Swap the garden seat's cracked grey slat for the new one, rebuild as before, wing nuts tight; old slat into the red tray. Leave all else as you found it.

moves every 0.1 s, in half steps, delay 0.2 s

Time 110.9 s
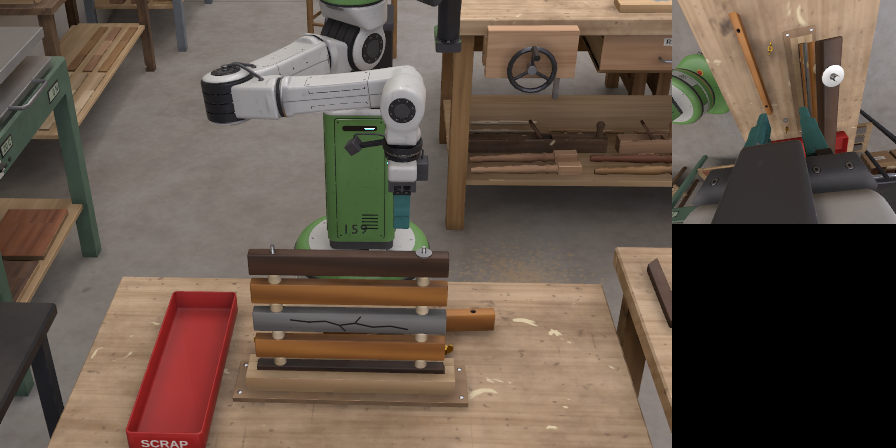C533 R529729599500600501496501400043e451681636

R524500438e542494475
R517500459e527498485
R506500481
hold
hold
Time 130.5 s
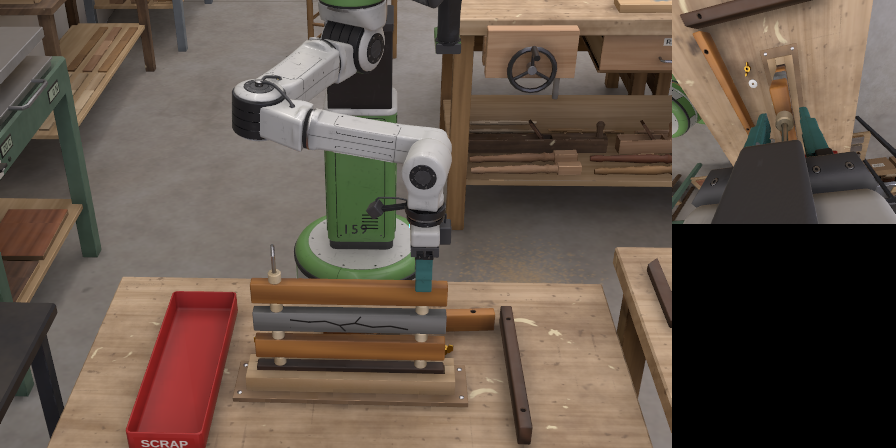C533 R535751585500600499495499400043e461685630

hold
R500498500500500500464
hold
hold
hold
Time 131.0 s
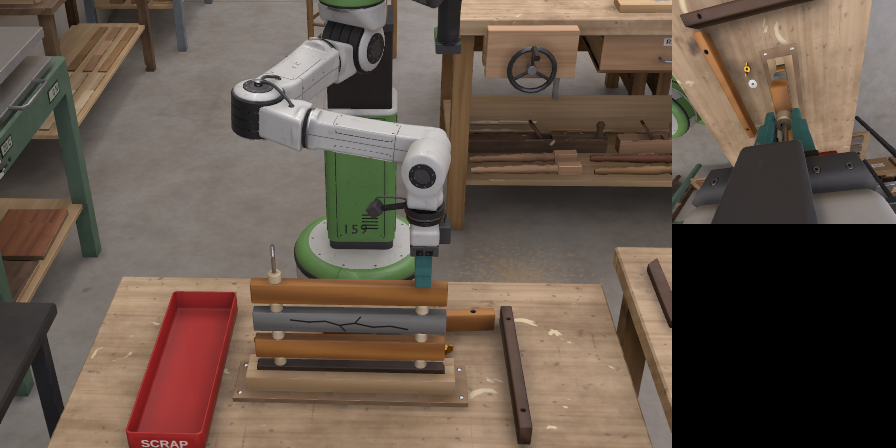C533 R535751585500600500495500400023e461685630

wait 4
R500482500
R500460500
R499430502e502456501
R501410503e503444502
R501402507e501442505
R498412515
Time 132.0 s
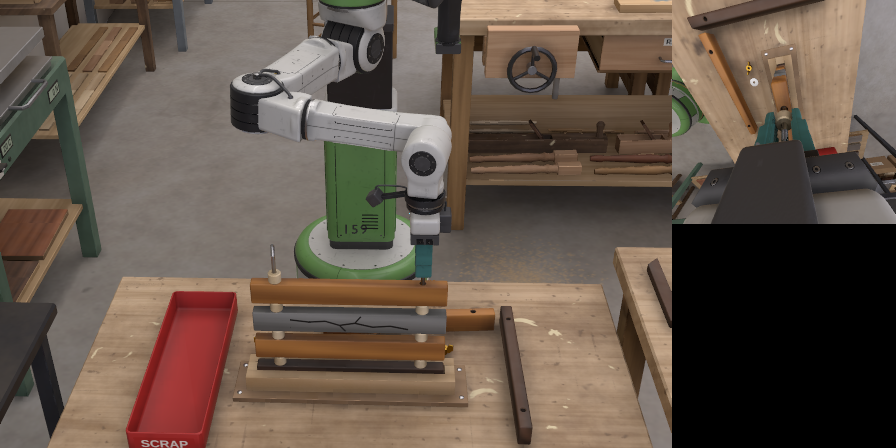C533 R535740585500600499495499400023e461677630

R499436538
R499462562
R496492583e466484524
R494516596
R490546586
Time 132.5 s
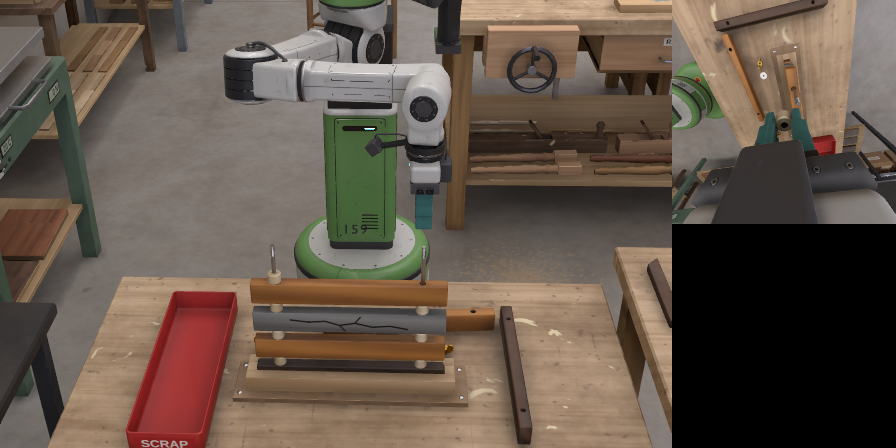C533 R535723598500600499495499400023e456668634

R488572565
R487592539e480550507
R487602518e486556504
R488608505e486566504
R487608499
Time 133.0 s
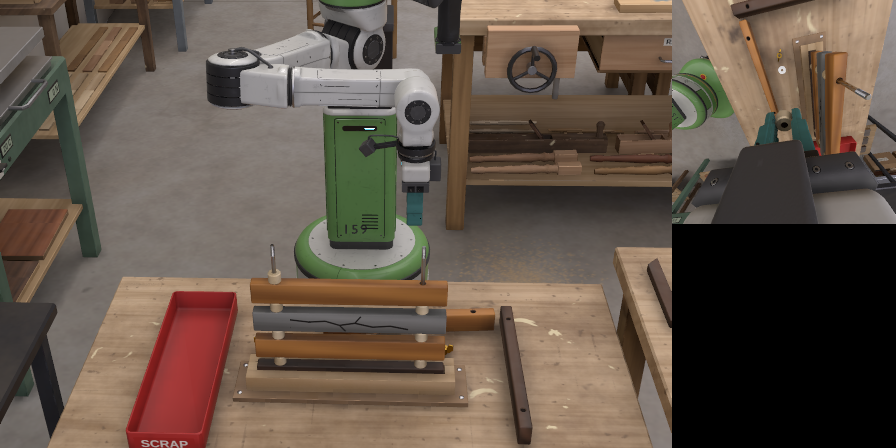C533 R532740613500600500495500400023e449678638

R485608498
R485608498e499564506
R487608499
R487606499
R487606499
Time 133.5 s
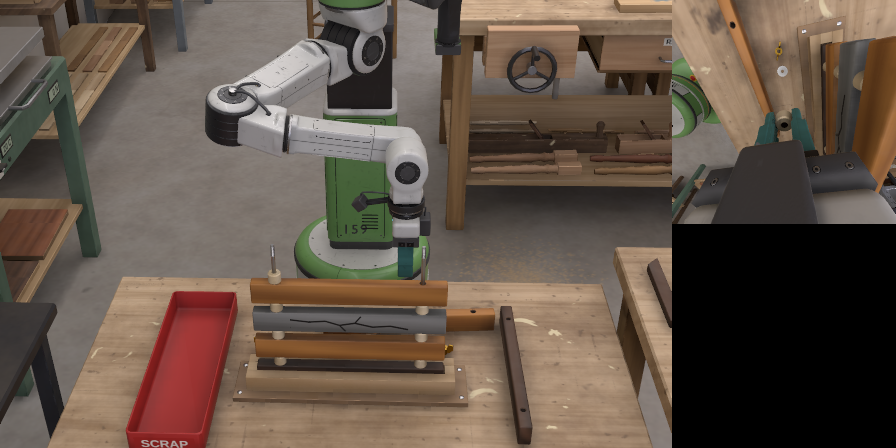C533 R528770612500600500495500400023e448697639

R487606499
R491608500e514558508
R496604500
R500586500
R500564500
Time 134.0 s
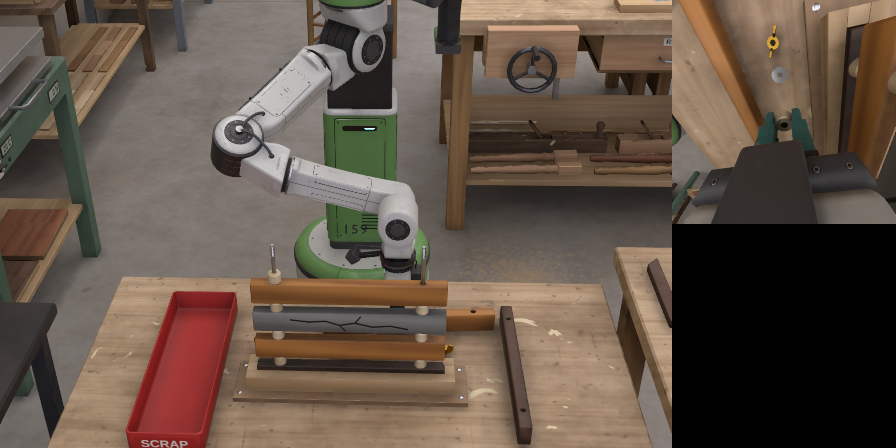C533 R525800612500600500495500400023e450714642

R500540500
R499522502
R500510500
hold
hold
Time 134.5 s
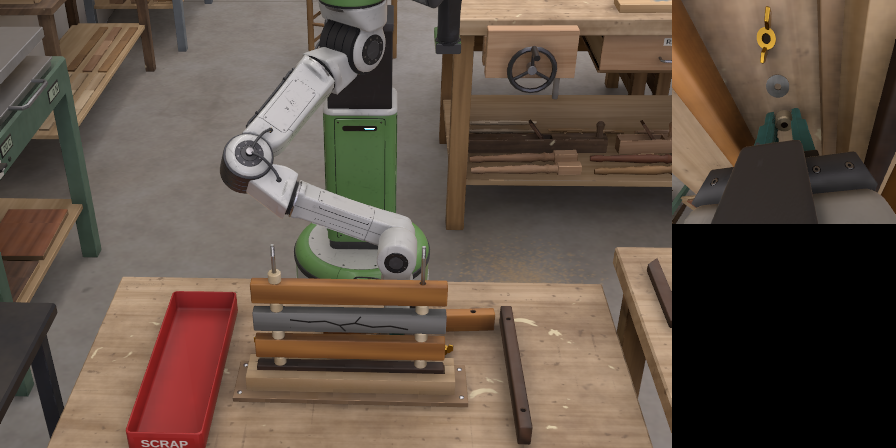C533 R525813612500600500495500400023e452721644

hold
R500500500500500500520
hold
hold
hold
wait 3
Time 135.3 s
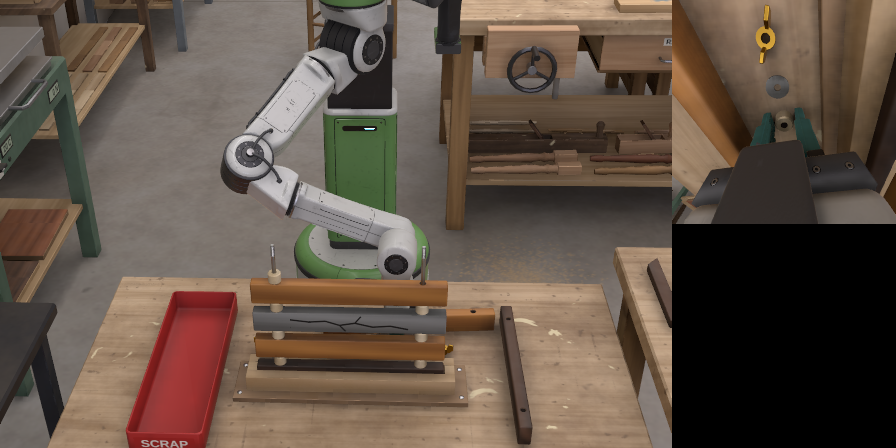C533 R525813612500600500495500400040e452721644

hold
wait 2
R499480502
R499460502
R496432500
R493412501e479442493
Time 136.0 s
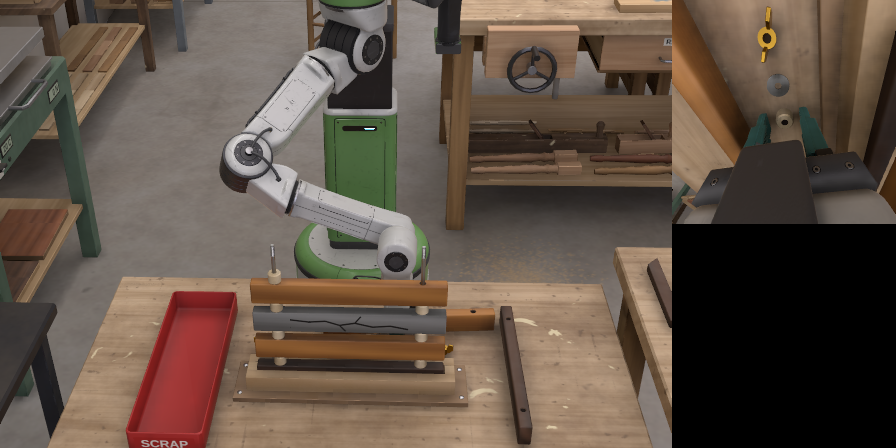C533 R525807612500600500495500400043e451719644

R478400502
R464400503
R451404505
R446406506
R444406505
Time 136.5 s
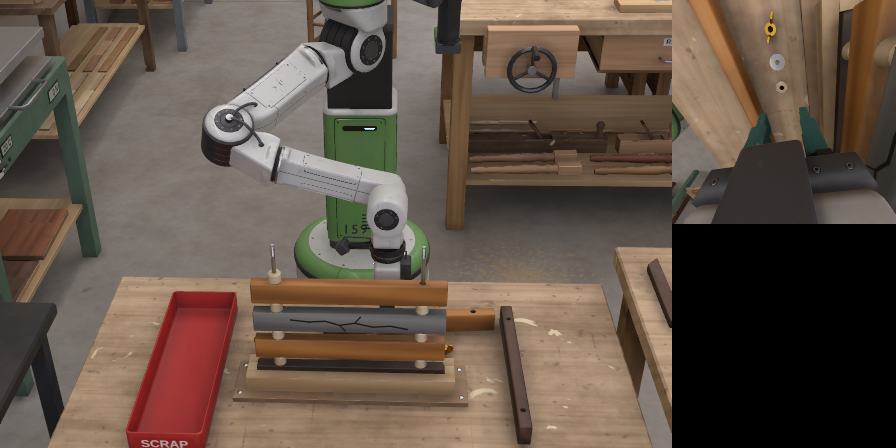C533 R516781613500600499495499400043e441702646

R444408505e458420538
R444408505e460422542
R444406505
R444408505
R444408505
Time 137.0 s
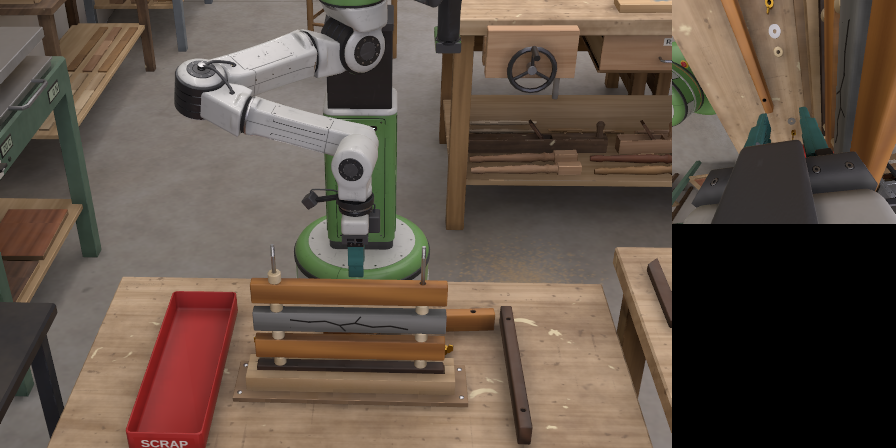C533 R502758614501600499495499400043e429682658

R442408504
R443408502e484436553
R440412491e488442549
R438416479e494452538
R436432454
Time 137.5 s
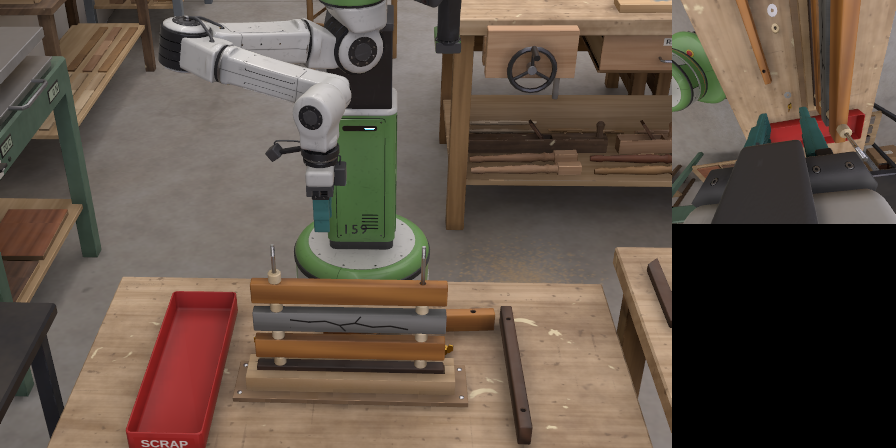C533 R486733614500600499495499400043e423666672

R439452433
R445476418
R453494413e519506458
R462518425
R473540446
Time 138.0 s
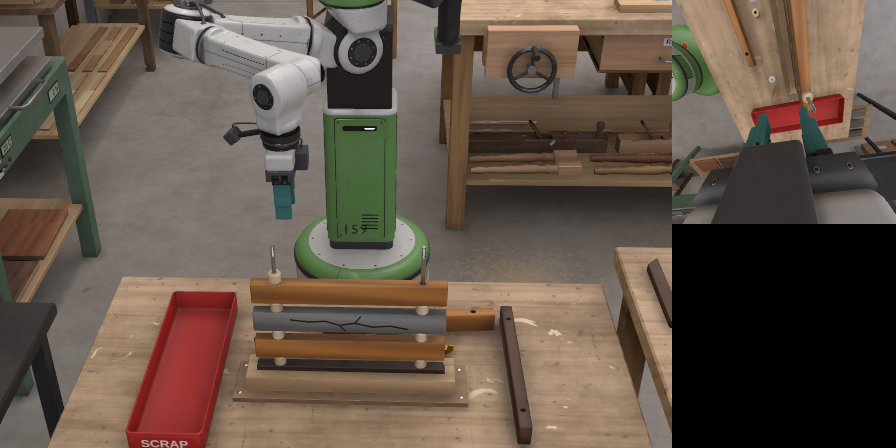C533 R471722596501600500495500400043e425663669

R487570470
R495592488
R499598497e495552493
R502588501e497546494
R502564501e498534496
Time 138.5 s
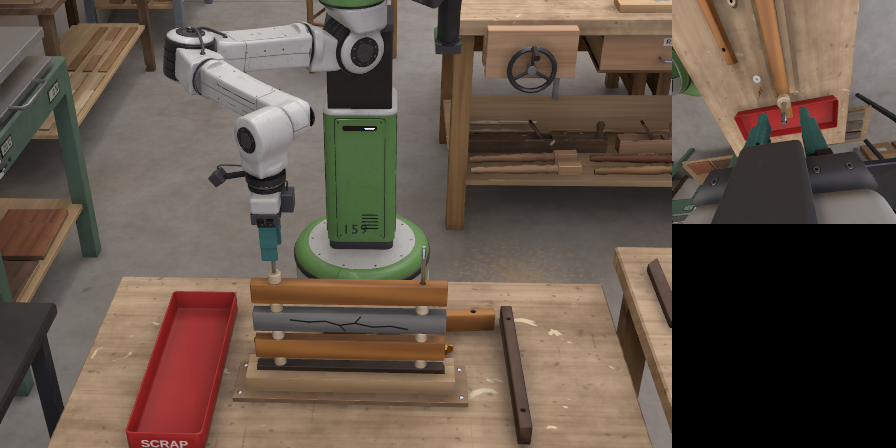C533 R467741588501600500495500400043e426675664

R500540500
R500518500
hold
hold
R500498500500500500460
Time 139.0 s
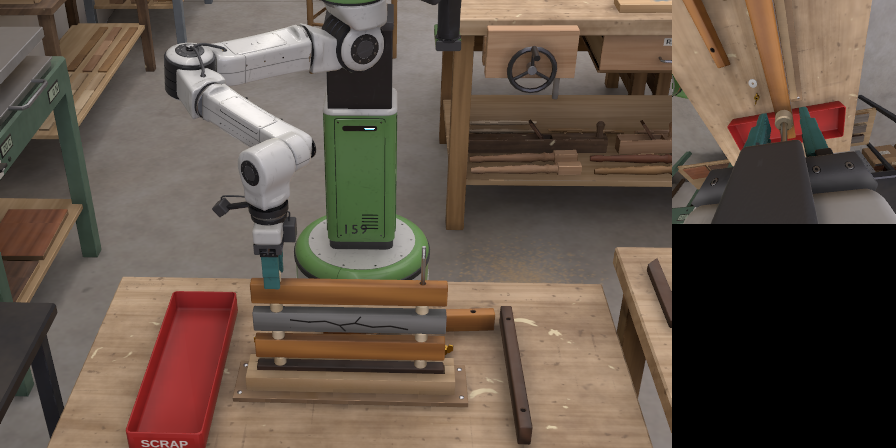C533 R467751588500600500495500400043e426680663

R500500500500500500460
R500500500500500500460
hold
R500498500500500500460
hold
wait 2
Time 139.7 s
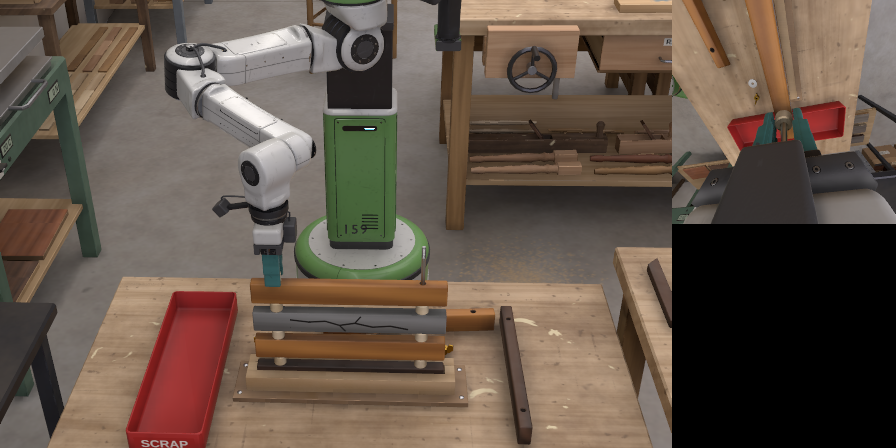C533 R467751588500600500495500400023e426680663

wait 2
R501482503
R501460503
R500432500
R500410500
R500402504
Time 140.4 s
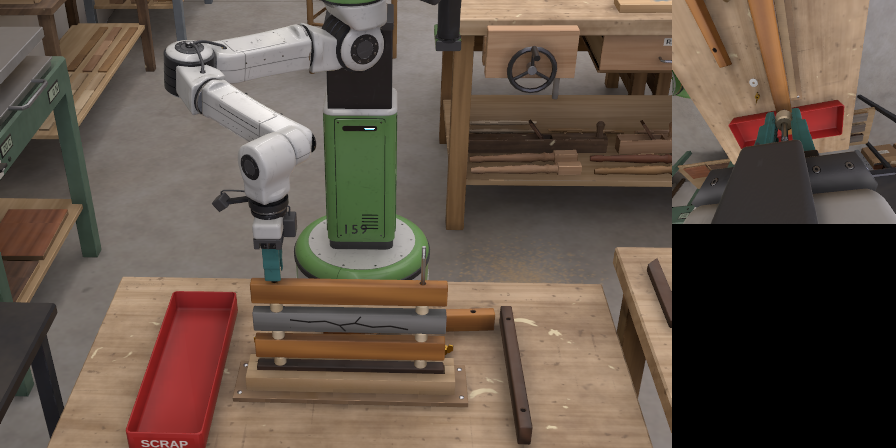C533 R467745588500600500495500400023e426676664

R501408514e503450515
R506434538e496454532
R508462562
R513490583
R516518594e471500564
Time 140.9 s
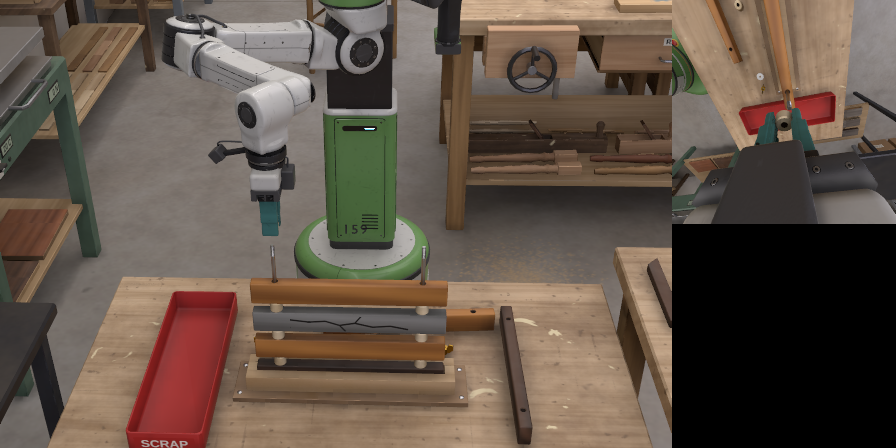C533 R468723596500600499495499400023e424664670

R518548586e475514552
R518572565e481530533
R518592538
R514602515
R515608502
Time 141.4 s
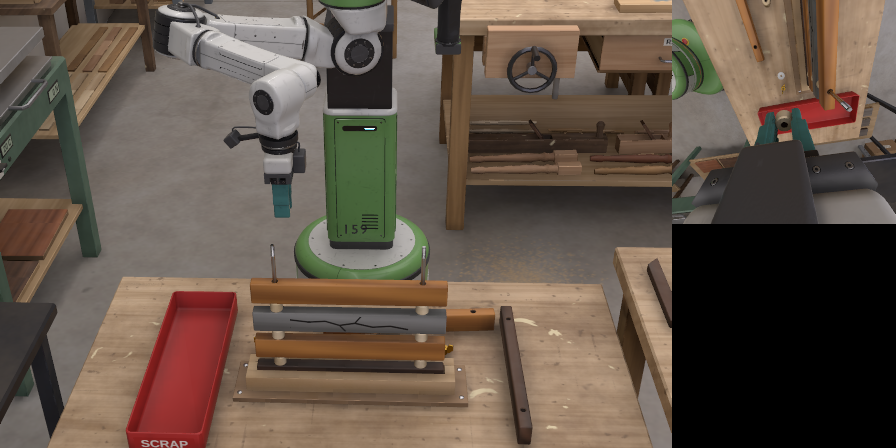C533 R473737615500600500495500400023e418670682

R515608497
R514608496
R513608498e507564483
R513606498
R513606498
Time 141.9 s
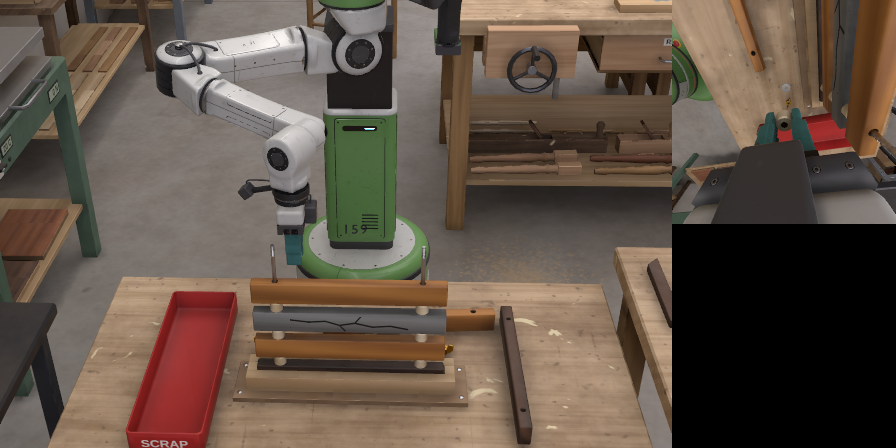C533 R476767615501600500495500400023e419690676

R513608498
R513608498
R510606499
R505602499e520560493
R500586500
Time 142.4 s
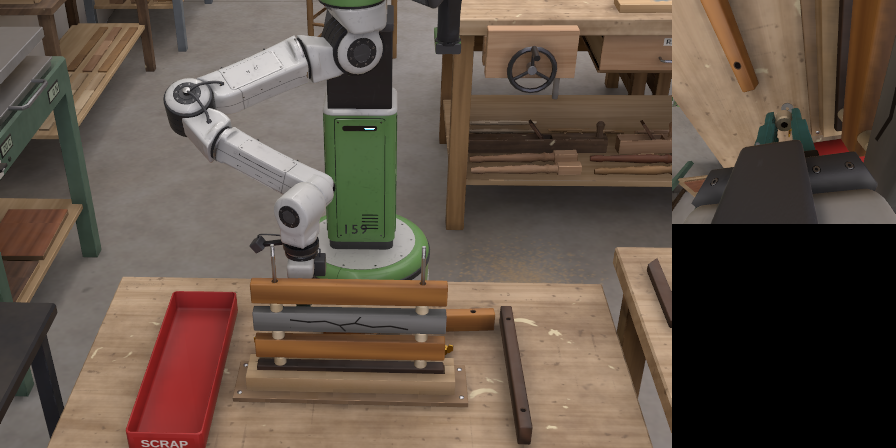C533 R480794614500600500495500400023e424710673

R500566500
R500542500
R500522500
R499508502
hold
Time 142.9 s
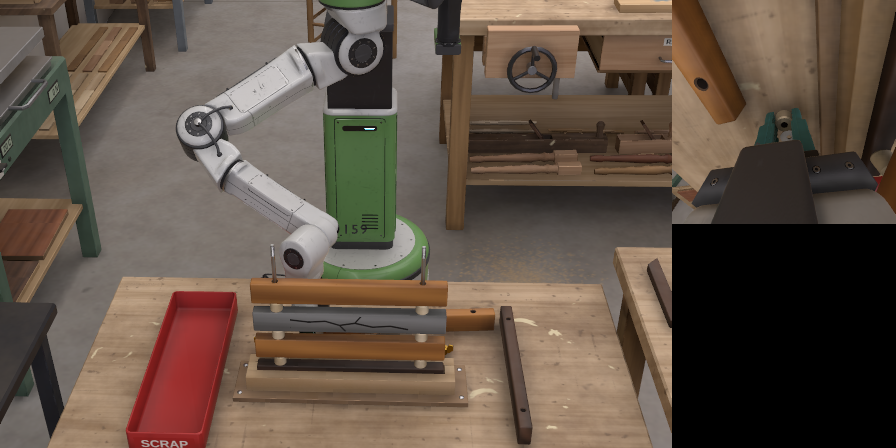C533 R480812614500600500495500400023e427719673

hold
hold
R500498500500500500520
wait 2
R500500500
hold
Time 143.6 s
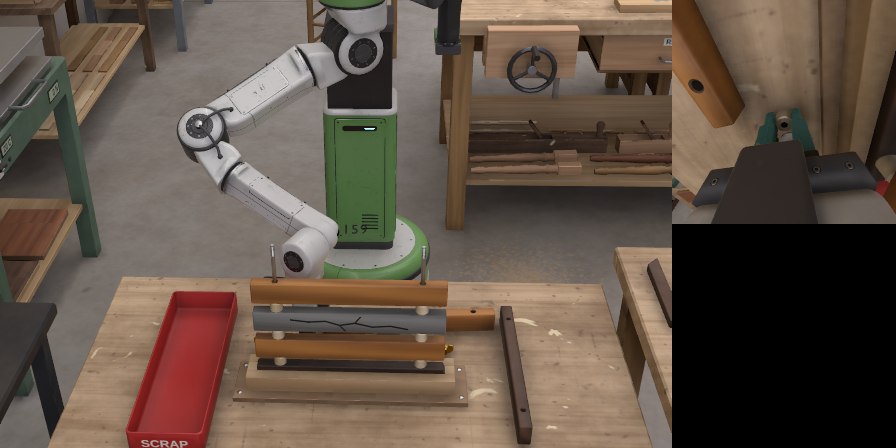C533 R480813614500600500495500400027e427719673

hold
hold
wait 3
R500482500
R500462500
R501436498
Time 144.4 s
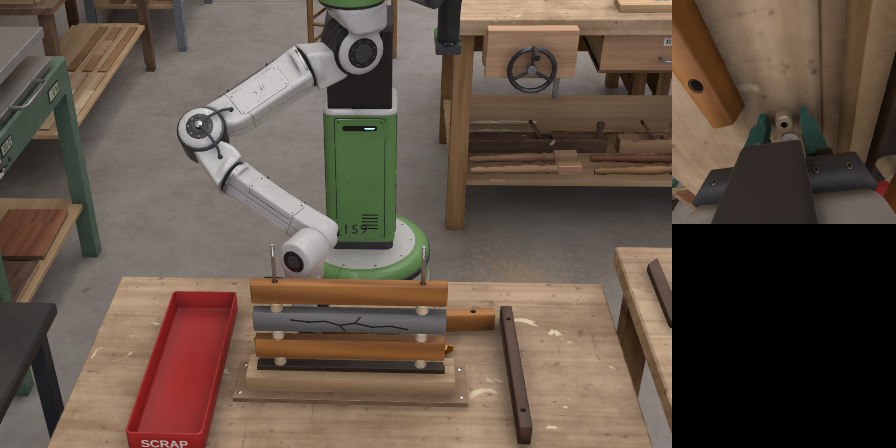C533 R480812614500600500495500400043e427719673

R504416500
R511402501
R520398502e489436487
R528398500
R532400500
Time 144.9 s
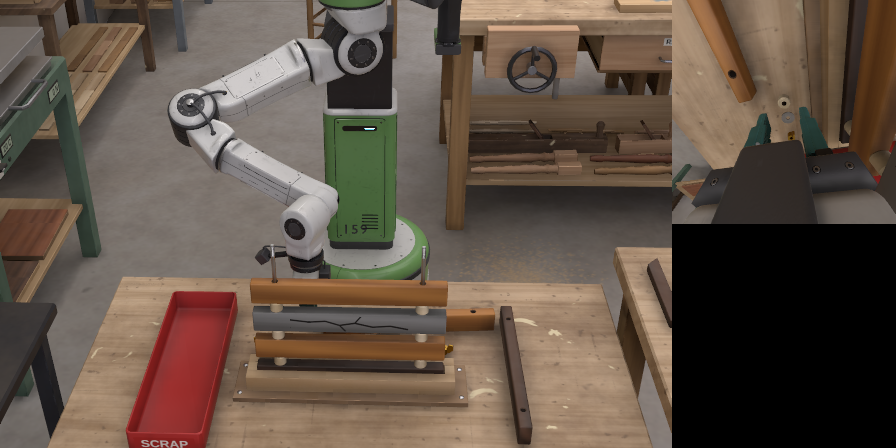C533 R482789614500600499495499400043e423705672

R534402501
R534402501
R535400499e509440475
R534402496e510436474
R534408480
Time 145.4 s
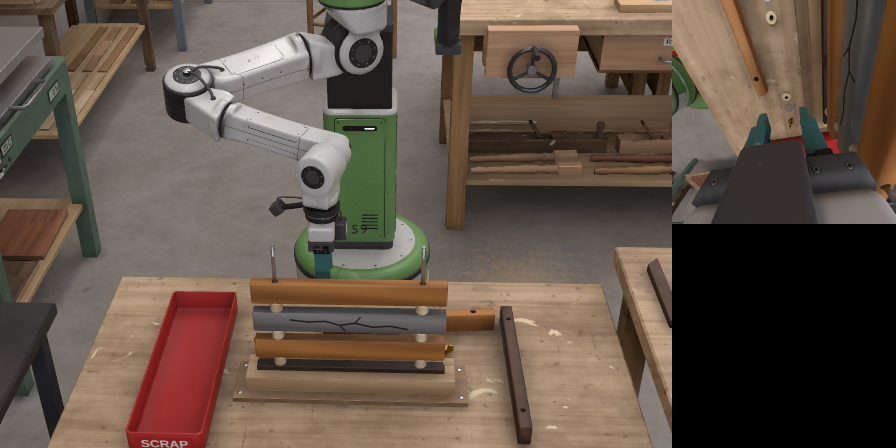C533 R491762614500600500495500400043e424690667

R532418461
R528436435
R522460416e544474442
R517484409
R512504415
